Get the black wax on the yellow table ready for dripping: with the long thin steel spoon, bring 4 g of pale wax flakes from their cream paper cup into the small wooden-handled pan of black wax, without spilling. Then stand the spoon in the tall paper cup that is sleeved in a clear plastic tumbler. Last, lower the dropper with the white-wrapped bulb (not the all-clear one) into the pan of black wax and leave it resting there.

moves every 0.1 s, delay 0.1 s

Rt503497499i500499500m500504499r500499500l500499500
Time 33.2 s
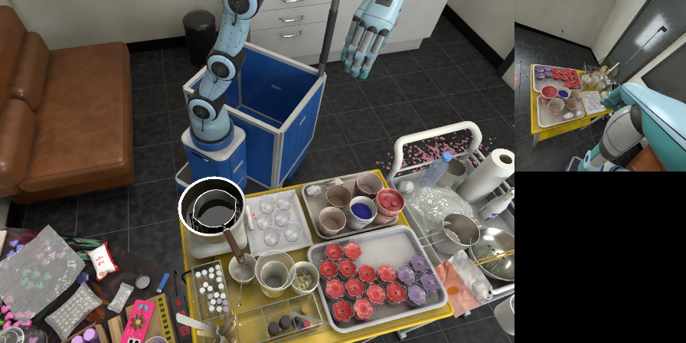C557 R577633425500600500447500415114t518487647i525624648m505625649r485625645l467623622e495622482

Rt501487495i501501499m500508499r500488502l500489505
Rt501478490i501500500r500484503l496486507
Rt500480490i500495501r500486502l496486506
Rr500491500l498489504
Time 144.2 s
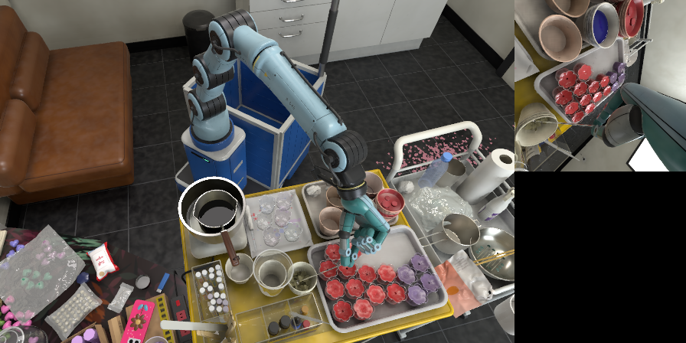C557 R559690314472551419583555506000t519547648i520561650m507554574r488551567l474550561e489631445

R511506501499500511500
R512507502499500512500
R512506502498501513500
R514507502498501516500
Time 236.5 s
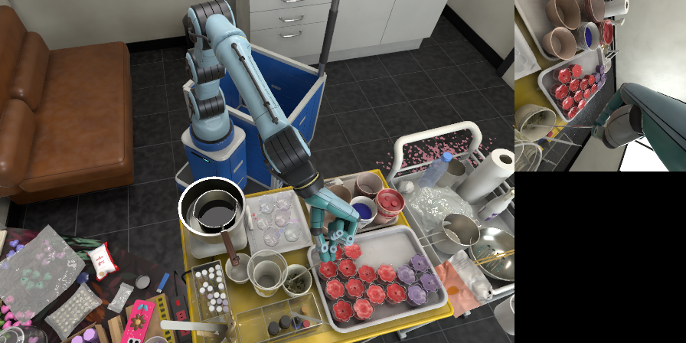C557 R544679312500563422596523519000t518546647i520560649m507554574r488551567l474550561e473626449

R485509495502500487500
R494511498
R501510500501500497500
R505507501500500498500
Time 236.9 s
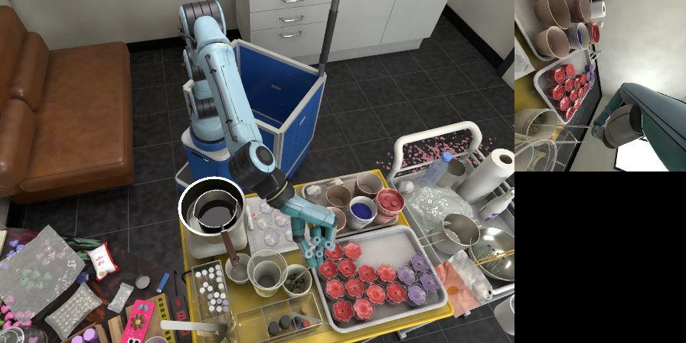C557 R538681311512564424598504519000t518546647i520560649m507554574r488551567l474550561e469626448

R508505502500500498500
R510503502
R511501502
R511501502500500502500
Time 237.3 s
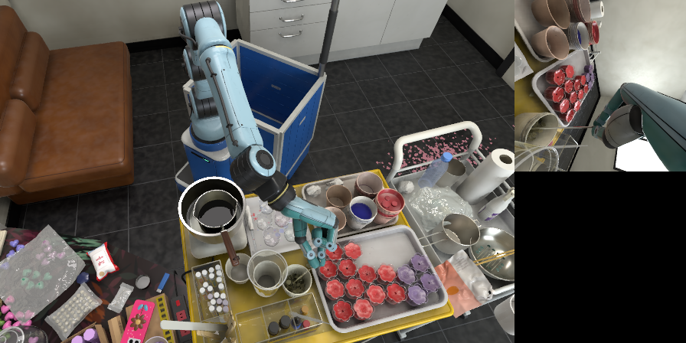C557 R540683311513564425598502519000t518546647i520560649m507554574r488551567l474550561e469626448

R511502501499500505500t505518494
R511504501498500507500
R510505500498500508500
R510505500498500509500
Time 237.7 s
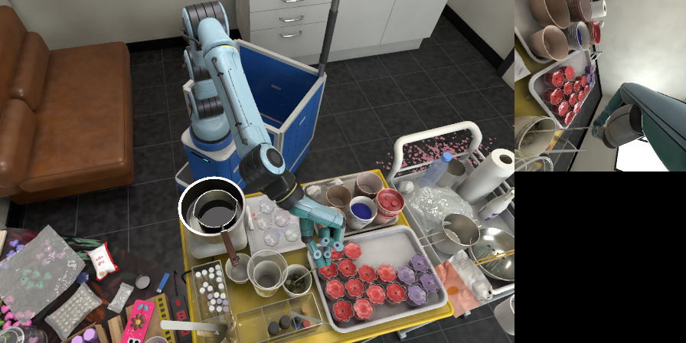C557 R543684311511564424598506519000t518546647i520560649m507554574r488551567l474550561e471626447

R510504500498500509500
R509504501498500508500
R509504501498500508500
R508505501498500508500
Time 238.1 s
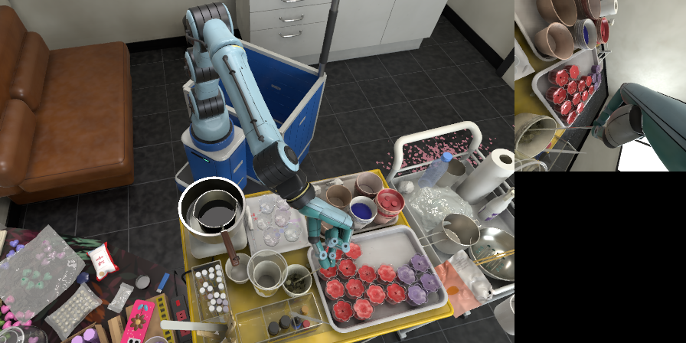C557 R546685311505563423597516519000t518546647i520560649m507554574r488551567l474550561e474627447

R508505500498500508500
R508505501498500508500
R508504501498500508500
R507504501498500508500
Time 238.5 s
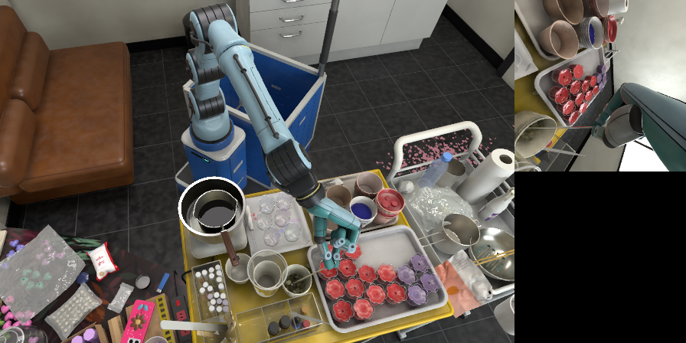C557 R549687311499562421595525518000t518546648i520560649m507554574r488551567l474550561e476627446

R507504501498500508500
R507505501498501508500
R507504501498501508500
R508504501498500508500
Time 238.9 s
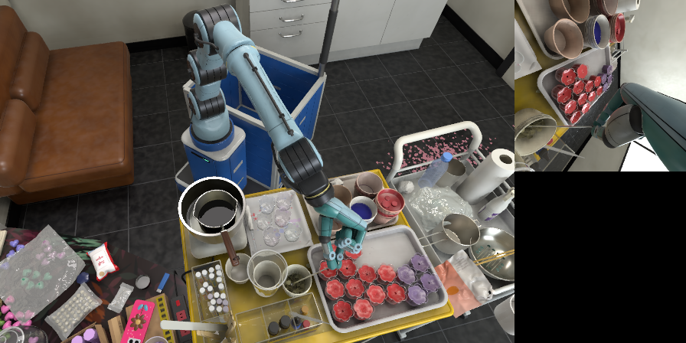C557 R551688312493560420592534518000t518546648i520560649m507554574r488551567l474550561e479628446

R508503501498500508500
R507502501498500508500
R508502502498500508500
R508503502498500508500
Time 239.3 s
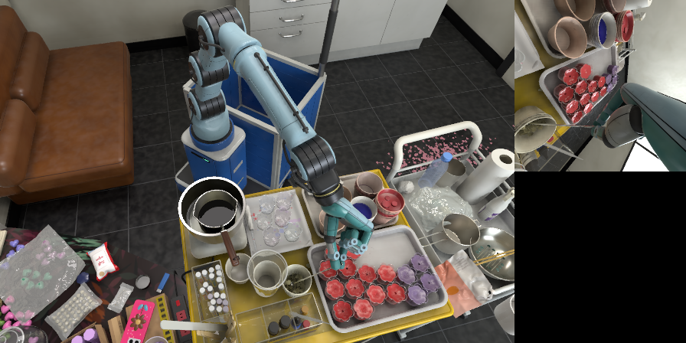C557 R553689312488557419589542517000t518546648i520560649m507554574r488551567l474550561e482629445

R508503502498500508500
R508503502498500508500
R509503503498500508500
R509503502498500508500
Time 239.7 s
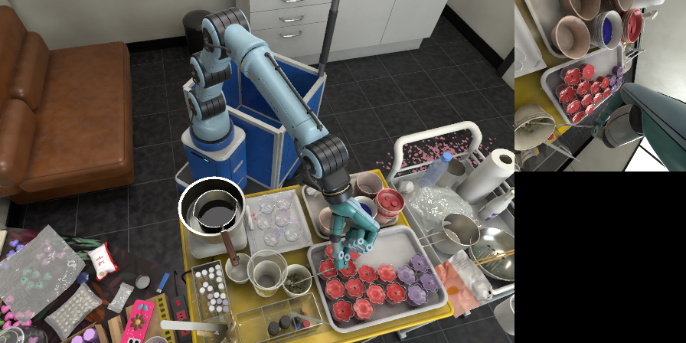C557 R555690312483554418585551516000t518546648i520560649m507554574r488551567l474550561e484630445

R509504502498500508500
R509504502498500508500
R510505503498500510500
R511506503497500512500
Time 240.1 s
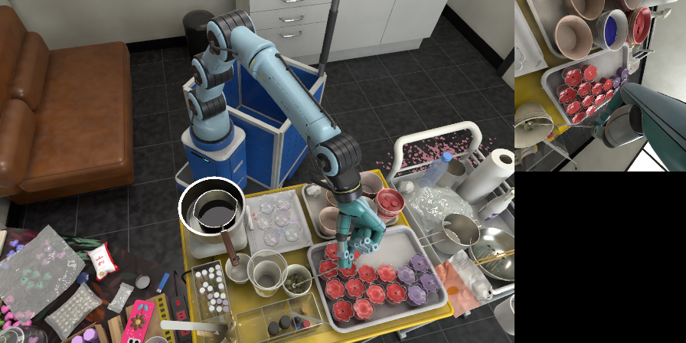C557 R558691313479550416580558515000t518546648i520560649m507554574r488551567l474550561e488631444

R513509504497501514500
R513513505496501517500
R515514506496500519500
R515513506495500520500
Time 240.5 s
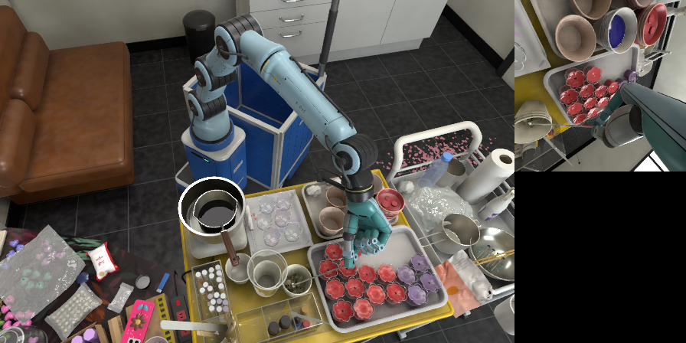C557 R561694314471544415570570513000t518546648i520560649m507554574r488551567l474550561e493634443

R515506507496500518500
R513495508496501515500
R509487508497501511500
R505489505
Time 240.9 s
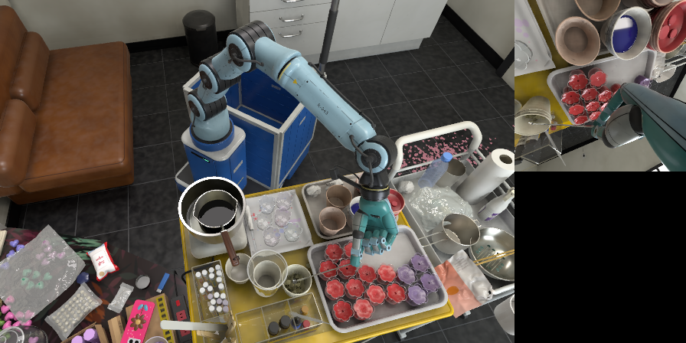C557 R565696316464533413555583509000t518546648i520560649m507554574r488551567l474550561e501637441

R502493502499500503500
hold
hold
hold
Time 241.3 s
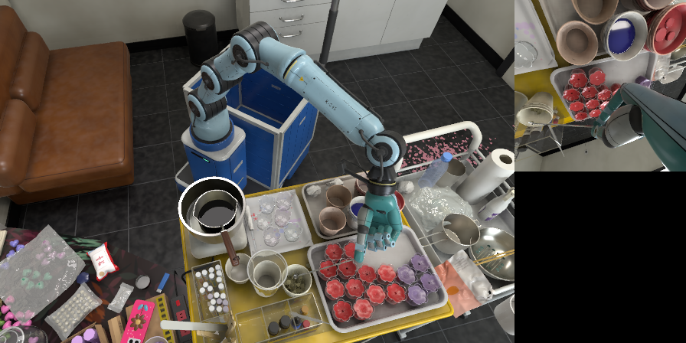C557 R567693317462530413550586508000t518546648i520560649m507554574r488551567l474550561e503638442

R501482502
R502464505
R499453512499499500500
R494454519
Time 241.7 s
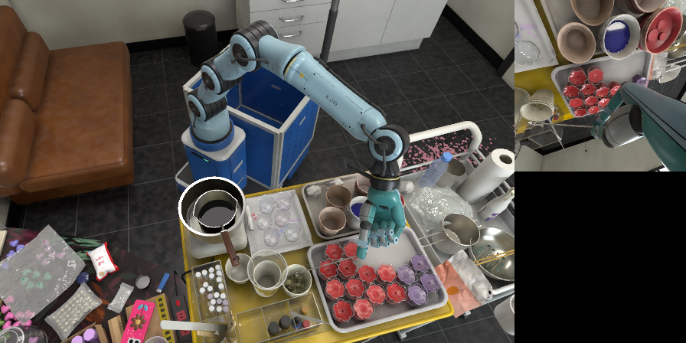C557 R567686318462530413550586508000t518546648i520560649m507554574r488551567l474550561e503638442

R485463532
R477470543
R470479552
R466482557
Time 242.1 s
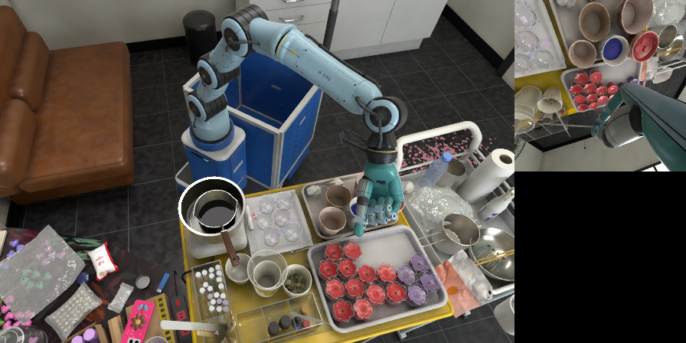C557 R562675328463529412550587507000t518546648i520560649m507554574r488551567l474550561e497631450

R464484559
R464485560
R462486556
R459486549501500499500
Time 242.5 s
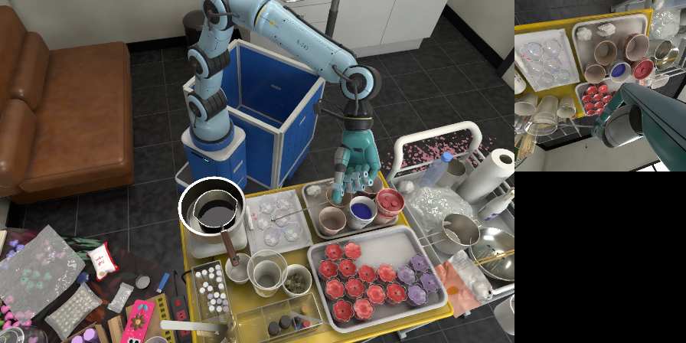C557 R551669347463528412549587507000t518546648i520560649m507554574r488551567l474550561e483622466

R452487534502501498500
R445489519502501496500
R439490503503501494500
R435489494502501491500
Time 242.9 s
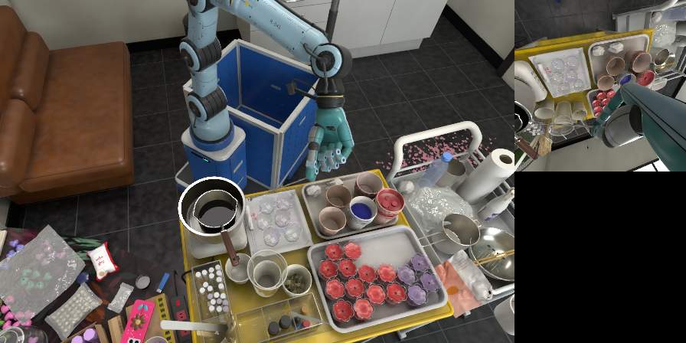C557 R535665358464530412552585508000t518546648i520560649m507554574r488551567l474550561e469617480

R436484490502501485500
R439478490501501478500
R445472492501502470500
R449468495500502465500
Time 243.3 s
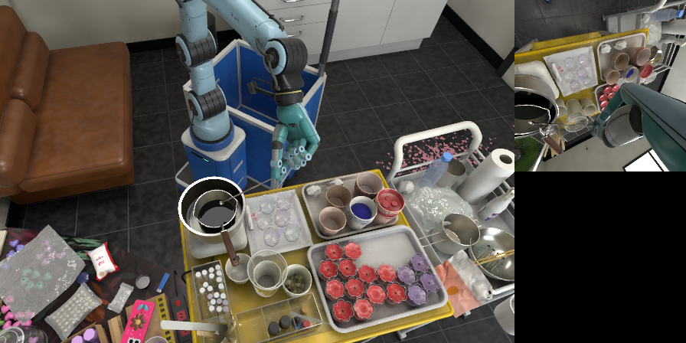C557 R515661355469539413566574509000t518546648i520560649m507554574r488551567l474550561e457615489

R452468497499503462500
R453470498499503462500
R453475498499503462500
R453479498499502463500
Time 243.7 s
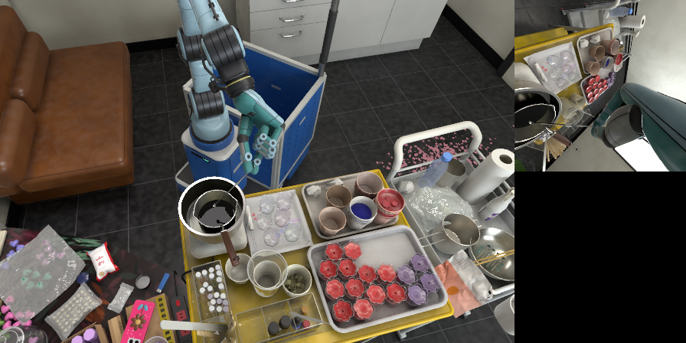C557 R500652354485549414591541508000t518546648i520560649m507554574r488551567l474550561e452615502

R451484498499503463500
R447489498498503461500e512499509
R443496499498503459500
R441503499498503458500
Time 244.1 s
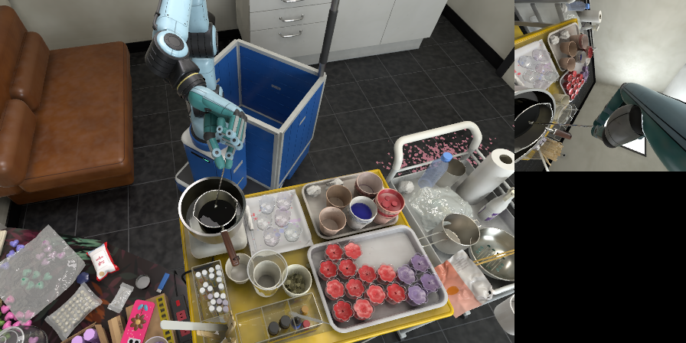C557 R485647354504551414600499505000t518546648i520560649m507554574r488551567l474550561e454616508

R440509500498503457500
R440516500499503457500
R445519500499503461500
R462514500499503473500
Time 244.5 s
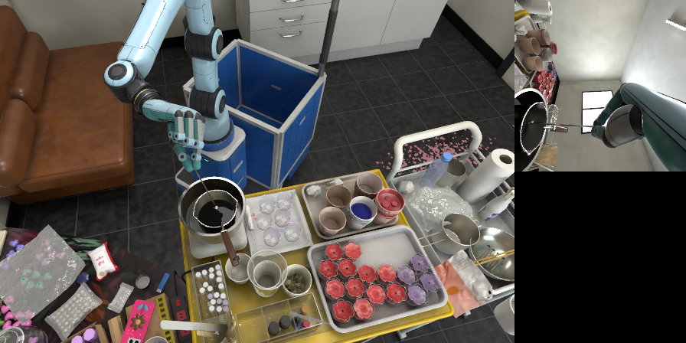C557 R467650354525543413589454502000t518546648i520560649m507554574r488551567l474550561e457615504

R480508500
hold
hold
hold
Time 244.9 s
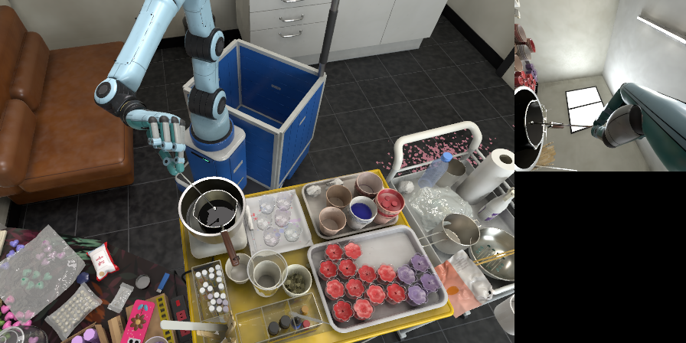C557 R459652354530538412579439501000t518546648i520560649m507554574r488551567l474550561e456616498

hold
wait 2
R502500500
hold
R501500500
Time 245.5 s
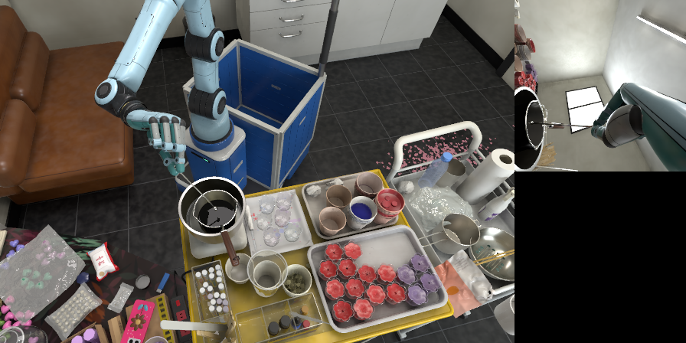C557 R460653354530538412579439501000t518546648i520560649m507554574r488551567l474550561e456616498

hold
hold
R521484499501498511500
R543468498502495521500
R562459499503494529500
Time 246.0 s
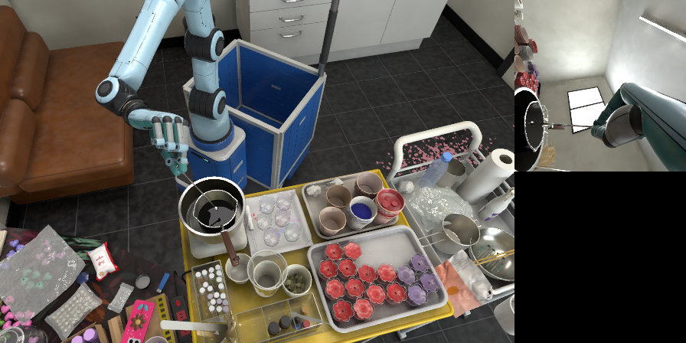C557 R463651353529540413582443501000t518546648i520560649m507554574r488551567l474550561e456616498

R570462501503494531500
R577472504502494530500
R582482506502494528500
R585491507501494526500
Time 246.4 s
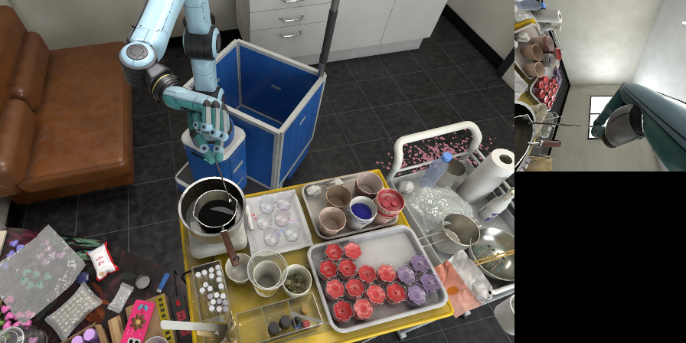C557 R485641354520551417596473506000t518546648i520560649m507554574r488551567l474550561e456615505

R585496505501494524500
R581501495501495522500
R575506481501495519500
R566512462501496516500
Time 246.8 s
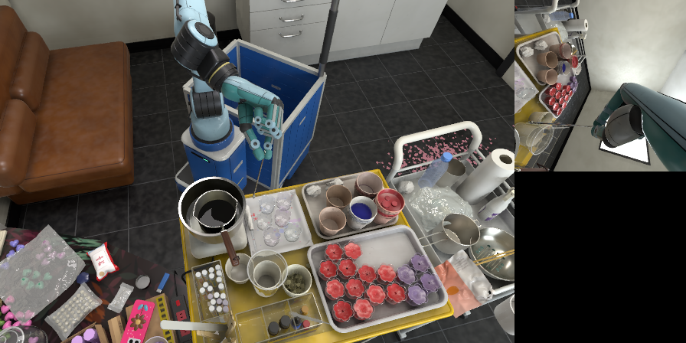C557 R511640354509557418599500511000t519546648i520560649m507554574r488551567l474550561e453615502

R559516447501497513500
R554520437501497511500
R552521433501497510500
R549523433500497510500
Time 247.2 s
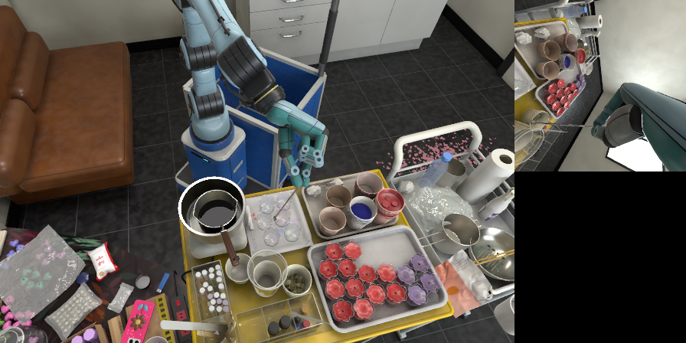C557 R530645338503560420598516515000t519546648i520560649m507554574r488551567l474550561e459615481

R544525436500497509500
R532531446500498505500
R518536458501498500500
R501542472501499495500
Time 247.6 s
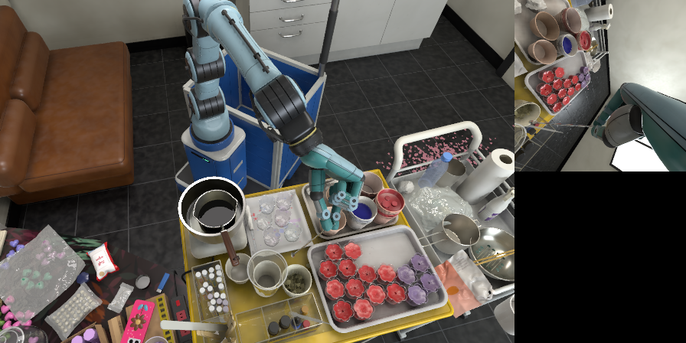C557 R543654318499561421595524518000t519546648i520560649m507554574r488551567l474550561e471622456

R488547483502499490500
R481548491502500488500
R480546495502500487500
R484540497502500489500
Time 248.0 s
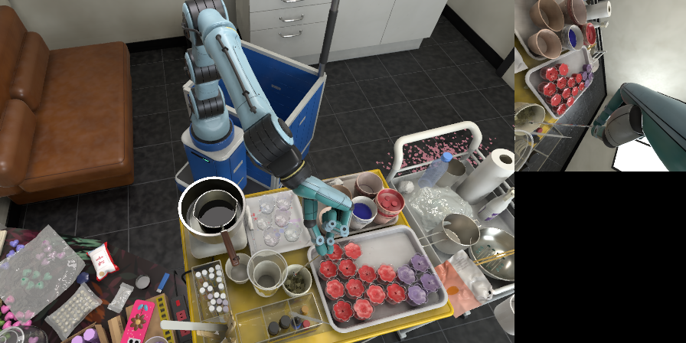C557 R540669312506563422597514519000t519546648i520560649m507554574r488551567l474550561e471624450

R489535498502500491500
R494526499
R499520500
R503514500500500498500
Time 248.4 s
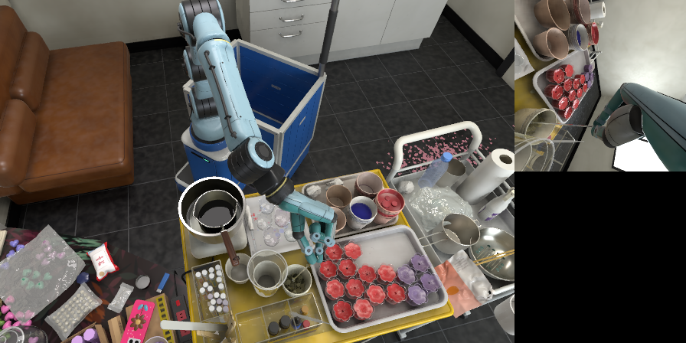C557 R537680312512563423598504519000t519546648i520560649m507554574r488551567l474550561e468624450

R505510501
R507506502501500498500
R509504503
R510502503500500501500
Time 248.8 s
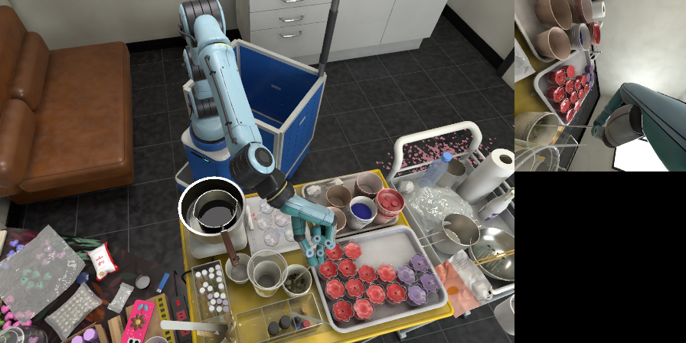C557 R539683312513563424598503519000t518547647i520560649m507554574r488551567l474550561e469625449

R511502503499500504500
R510503503498500506500
R510504503498500508500
R510505503498500508500
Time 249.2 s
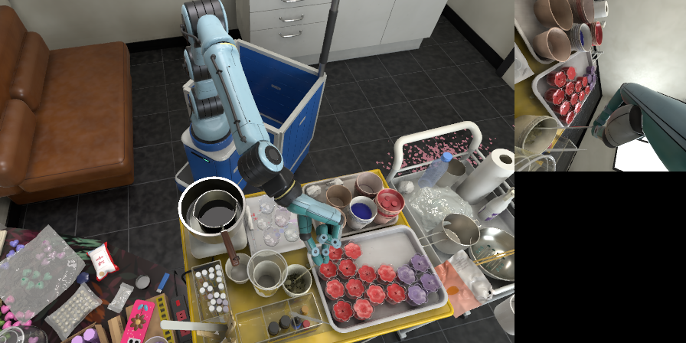C557 R542684313510563423598507519000t518547647i520560649m507554574r488551567l474550561e470625449

R510505503498500509500
R508505502498500508500
R508504503498500508500
R508504503499500508500
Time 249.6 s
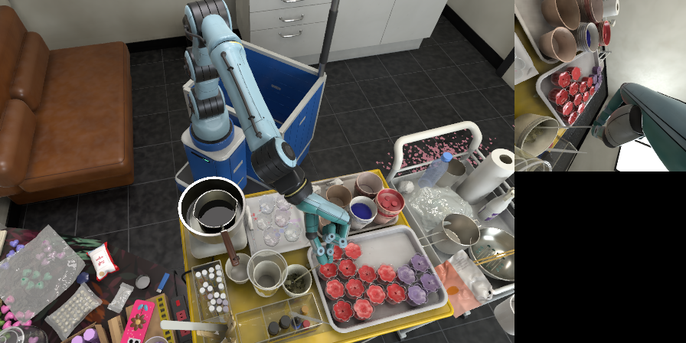C557 R545685314505562422597517519000t518547647i520560649m507554574r488551567l474550561e472625450

R507505502499500508500
R507505502498500507500
R507505502498500507500
R507505502498500507500
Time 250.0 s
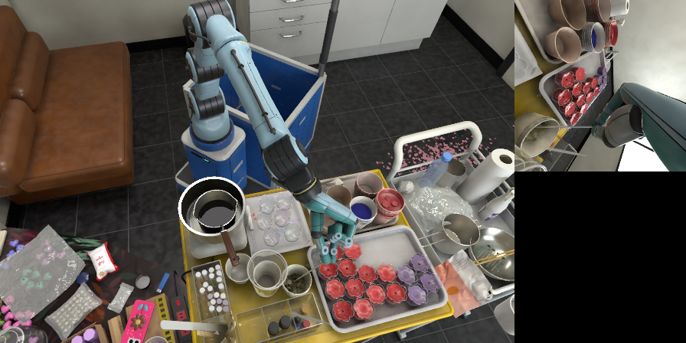C557 R547687314499561420595525518000t518547647i520560649m507554574r488551567l474550561e474625449

R508506502499500508500
R508505502498500508500
R507505502498500508500
R507504502498500507500
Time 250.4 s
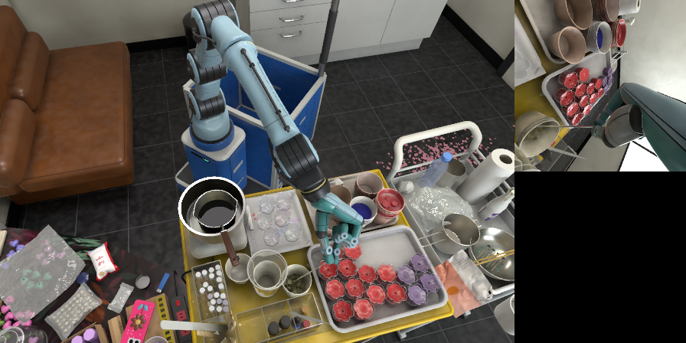C557 R549689315494559419592534518000t518547647i520560649m507554574r488551567l474550561e477626449

R508505502498500507500
R507505502498500508500
R507505502498501508500
R507506502498500508500
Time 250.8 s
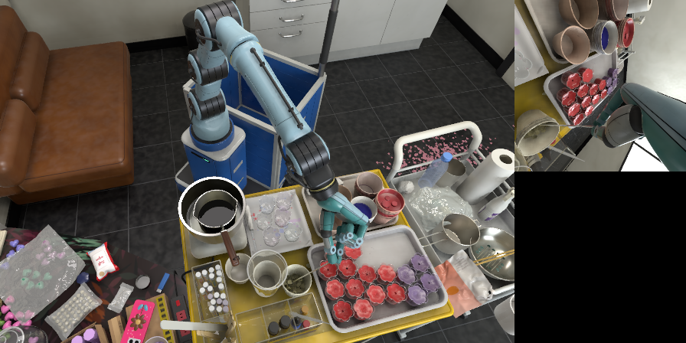C557 R551690315489556418589542517000t518547647i520560649m507554574r488551567l474550561e479626449

R506506502498500508500
R506505502498500508500
R507504502498500508500
R507504502499500508500
